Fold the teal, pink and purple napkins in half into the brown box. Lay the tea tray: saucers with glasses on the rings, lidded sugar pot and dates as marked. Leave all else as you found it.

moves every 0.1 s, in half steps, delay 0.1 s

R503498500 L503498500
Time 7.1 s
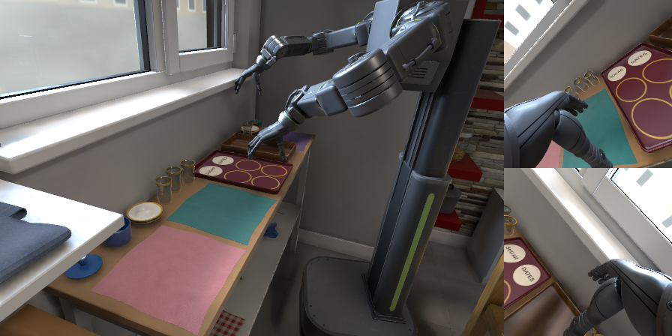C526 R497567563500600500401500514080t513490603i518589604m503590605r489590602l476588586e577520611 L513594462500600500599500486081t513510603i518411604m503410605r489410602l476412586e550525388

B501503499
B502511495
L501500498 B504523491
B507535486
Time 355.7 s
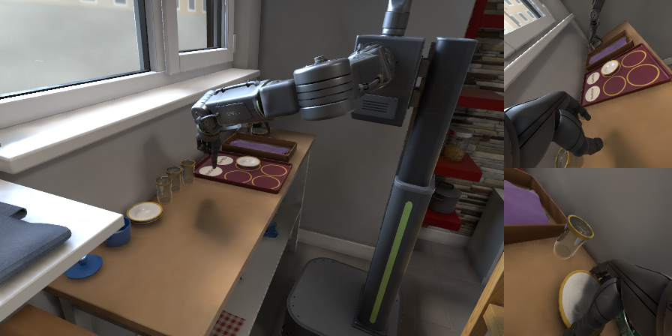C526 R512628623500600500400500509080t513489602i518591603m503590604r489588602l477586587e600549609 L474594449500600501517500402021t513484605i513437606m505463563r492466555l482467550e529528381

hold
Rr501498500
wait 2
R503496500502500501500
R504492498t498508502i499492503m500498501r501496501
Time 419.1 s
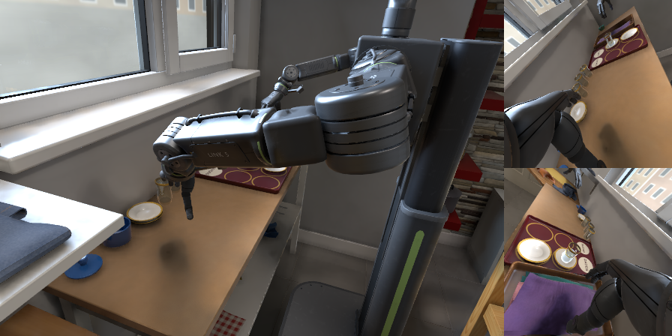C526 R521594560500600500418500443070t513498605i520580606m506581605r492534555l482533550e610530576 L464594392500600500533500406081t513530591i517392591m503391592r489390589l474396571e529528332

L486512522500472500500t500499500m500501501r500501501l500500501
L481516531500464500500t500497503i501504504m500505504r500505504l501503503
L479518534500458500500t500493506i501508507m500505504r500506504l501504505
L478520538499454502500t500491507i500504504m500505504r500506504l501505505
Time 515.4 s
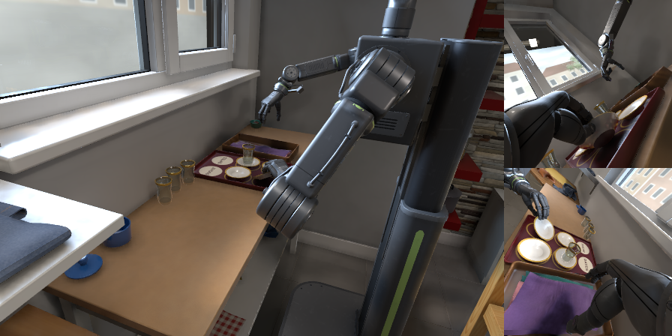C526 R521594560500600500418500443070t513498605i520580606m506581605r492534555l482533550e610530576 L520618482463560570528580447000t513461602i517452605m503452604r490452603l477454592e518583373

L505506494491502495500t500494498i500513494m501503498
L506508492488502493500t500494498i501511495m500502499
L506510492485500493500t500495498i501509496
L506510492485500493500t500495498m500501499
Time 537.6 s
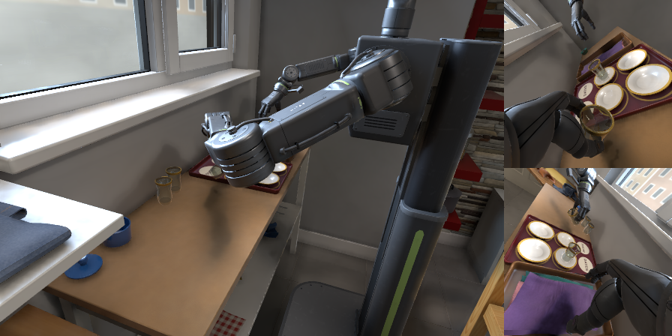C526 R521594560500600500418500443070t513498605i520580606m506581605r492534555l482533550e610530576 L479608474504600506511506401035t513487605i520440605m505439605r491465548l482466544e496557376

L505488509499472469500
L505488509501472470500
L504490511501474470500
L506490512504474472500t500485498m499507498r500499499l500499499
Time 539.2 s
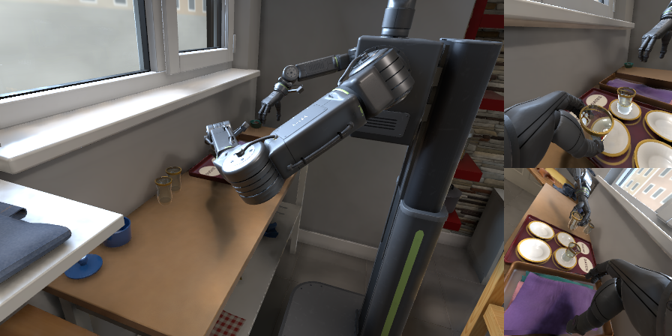C526 R521594560500600500418500443070t513498605i520580606m506581605r492534555l482533550e610530576 L485607487544578545567506426035t512487605i520440605m505439605r491464547l482465543e502568377

L511502521518472476500
L512504520518472476500
L514504521518470476500
L514506521517472478500
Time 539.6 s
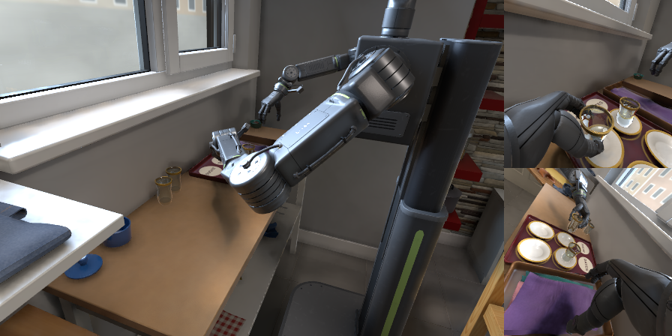C526 R521594560500600500418500443070t513498605i520580606m506581605r492534555l482533550e610530576 L486607490545569557576503436035t512487605i520440605m505439605r491464547l482465543e506574378

L513508523515474481500
L513514523513478487500
L513518523509480492500
L511522521505482496500
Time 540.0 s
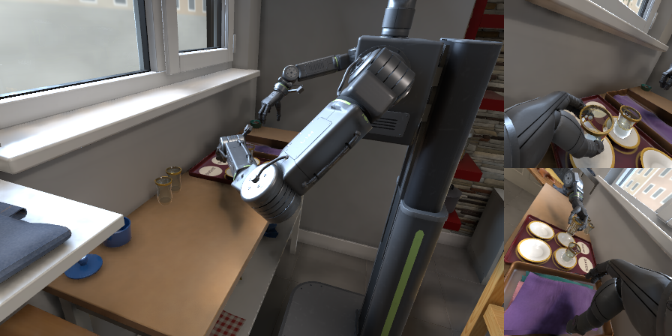C526 R521594561500600500418500443070t513498605i520580606m506581605r492534555l482533550e610530576 L488609495542560568585501447035t512487605i520440605m505439605r491464547l482465543e512581380

L511522519501484498500
L511518516500488500500
L506514512500492500500
L505508506
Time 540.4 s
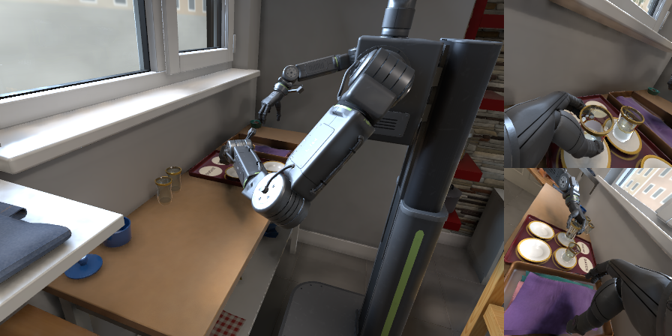C526 R521594561500600500418500443070t513498605i520580606m506581605r492534555l482533550e610530576 L489612498538560570588500452035t512487605i519440605m505439605r491464547l482465543e517586384

hold
hold
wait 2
L501502498
L501508498497498500500
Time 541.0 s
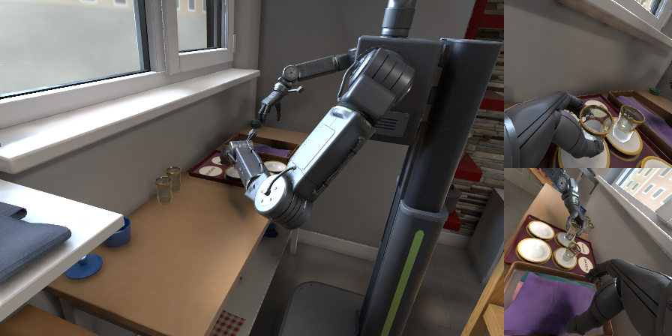C526 R521594560500600500418500443070t513498605i520580606m506581605r492534555l482533550e610530576 L490612498538560571588500453035t512487605i520440605m505439605r491464547l482465543e517587384

L501512498
L502514497496500502500
L502514497496500502500
L502514497496500502500
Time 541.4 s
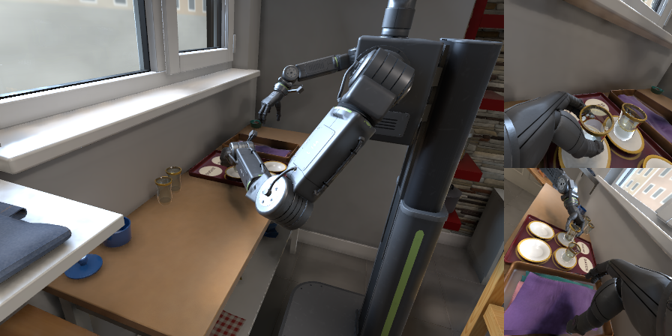C526 R521594561500600500418500443070t513498605i520580606m506581605r492534555l482533550e610530576 L490614498537561570588500453035t512487605i520440605m505439605r491464547l482465543e518587385

L501512498
L501510498
L501508498
L501508498
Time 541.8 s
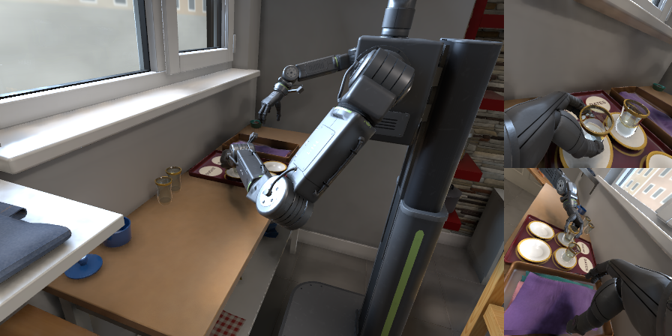C526 R521594561500600500418500443070t513498605i520580606m506581605r492534555l482533550e610530576 L490617498537562569588500453035t512487605i520440605m505439605r491464547l482465543e518588385

L501508498
L502508497
L502508497
L501498498
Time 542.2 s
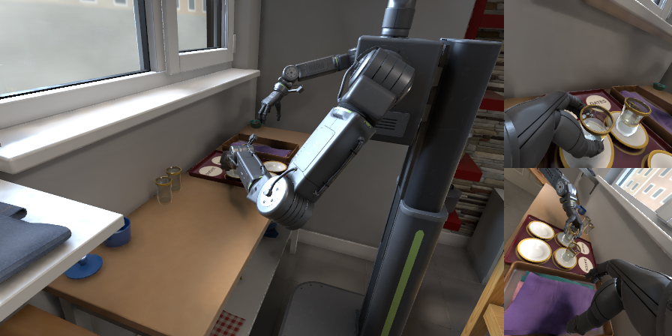C526 R521594561500600500418500443070t513498605i520580606m506581605r492534555l482533550e610530576 L490618498537562569588500453035t513487605i520440605m505439605r491464547l482465543e519588386

hold
L501496498
hold
hold
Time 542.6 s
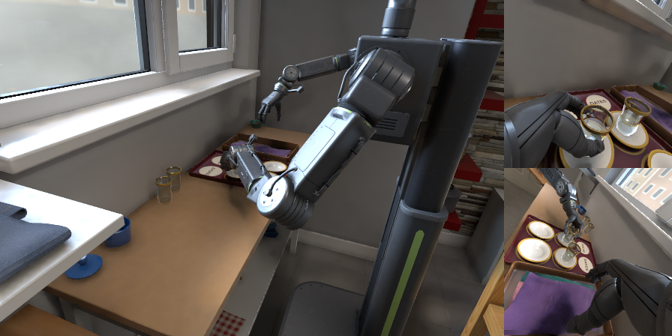C526 R521594561500600500418500443070t513498605i520580606m506581605r492534555l482533550e610530576 L490618498537562569588499453035t513487605i520440605m505440605r491464547l482465543e519588386

hold
Lt500488498i500506499m500506498
L501498496t500496499i500502499m500502499
Lt500501500i500499500m500499500
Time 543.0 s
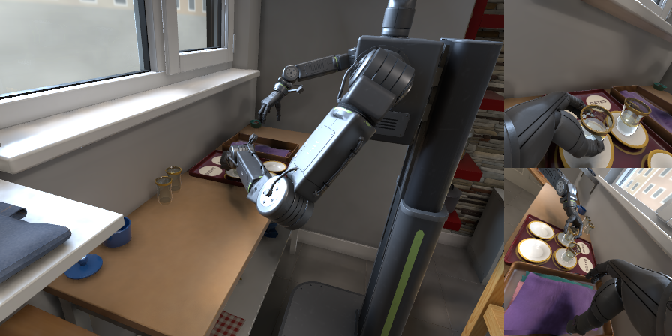C526 R521594560500600500418500443070t513498605i520580606m506581605r492534555l482533550e610530576 L490617498537562569588499453036t513488605i520440605m505440605r491464547l482465543e519588386

L504498495t500501500
Lt500501500i500498500m500498500
L502500497t500502500i500497500m500498500
Lt500504500i500494500m500494500r500500501l500500501
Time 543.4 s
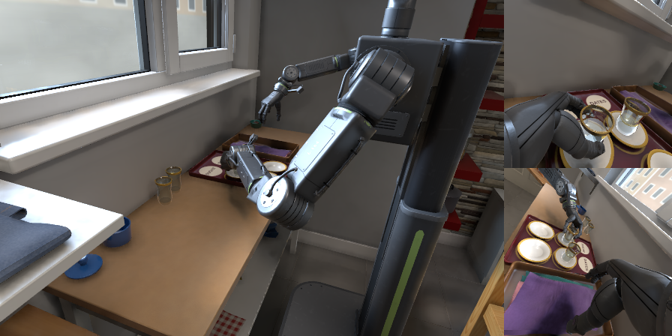C526 R521594561500600500418500443070t513498605i520580606m506581605r492534555l482533550e610530576 L490617498537562569588500453040t513490605i520438605m505437605r491464547l482465543e519588385

Li500493500m500493500r500500503l500500502
Lt500501500r500501503l500501502
L501498498t500499500r500502505l501502505
Lt500501500i500497500m501497500r500500503l500501503
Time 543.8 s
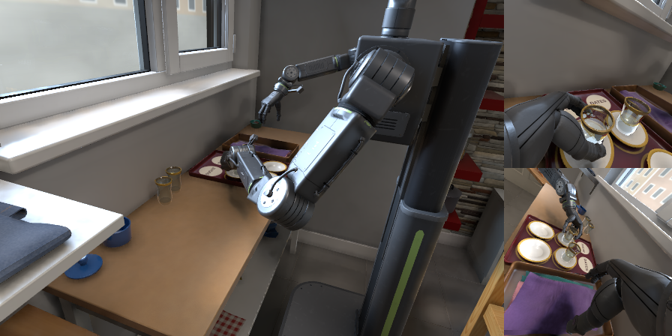C526 R521594561500600500418500443070t513498605i520580606m506581605r492534555l482533550e610530576 L490618498537562569588500453050t513493605i520431605m505430605r492465550l482466545e519588385

Lt500506500i500492500m501492500r500500503l500500503
L502498497
Lr500500502l501501502
hold
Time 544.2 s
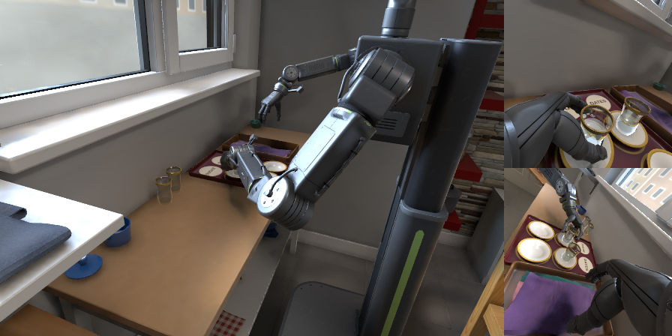C526 R521594561500600500418500443070t513498605i520580606m506581605r492534555l482533550e610530576 L490617498537562569588500453063t513498605i520423605m506423605r492465554l482467549e519588385

hold
Lr500501501
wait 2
L499496494
L497492490
L494484482
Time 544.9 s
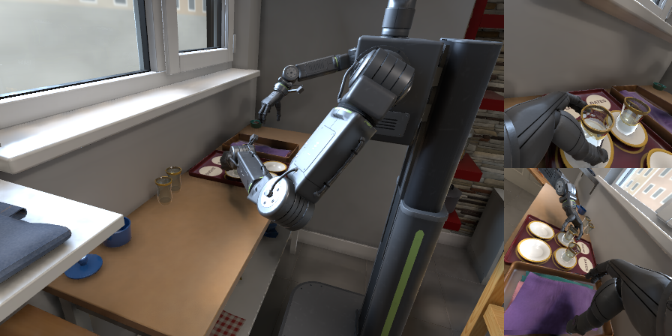C526 R521594561500600500418500443070t513498605i520580606m506581605r492534555l482533550e610530576 L490617497537562569588500453063t513498605i520423605m506422605r492466555l482468550e519588385

L490478477
L486474469
L485470468
L484470465
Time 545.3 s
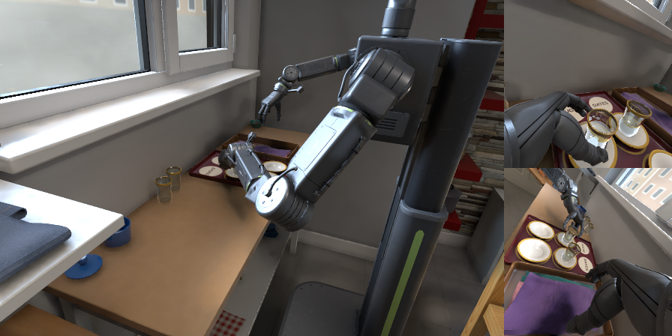C526 R521594560500600500418500443070t513498605i520580606m506581605r492534555l482533550e610530576 L488614494537562569588499453063t513498605i520423605m506422605r492466555l482468550e517586381

L483468466499502502500
L483470466496506505500
L481470470490510510500
L478472473483516515500
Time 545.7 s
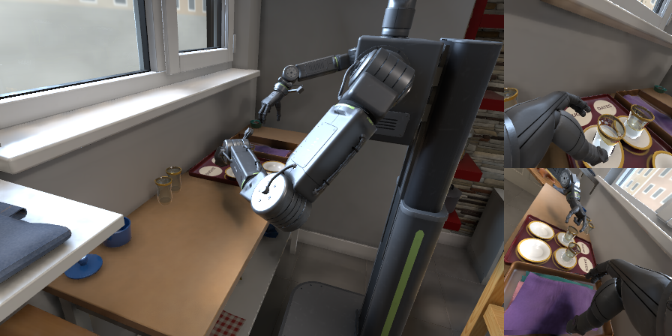C526 R521594560500600500418500443070t513498605i520580606m506581605r492534555l482533550e610530576 L485609489537564567587501451063t513498605i520423605m506422605r492466555l482468550e514582377

L476472476478520518500
L474470478474524523500
L474472478473528525500t500501500
L474472478472528526500
